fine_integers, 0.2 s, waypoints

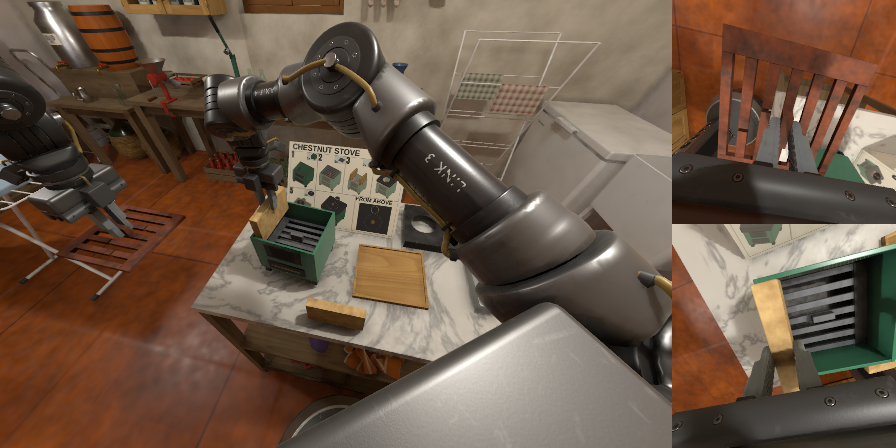R 636 -38 228, 1 -1 -100, -65 -76 0, 24. L 594 264 292, 0 0 -100, 82 -58 0, 12. Base. Head -23 46. Camera 126 -30 635, 64 -27 -72, -38 -92 0
63563,-3797,22752,29417,-10901,189,2369,59350,26379,29213,-27886,-14403,52,1173,0,0,0,-3928,8006

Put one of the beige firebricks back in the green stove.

63532,-3709,20518,29417,-10907,184,0,59233,26360,29530,-27887,-14405,27,0,-11,0,-4,-3908,8003
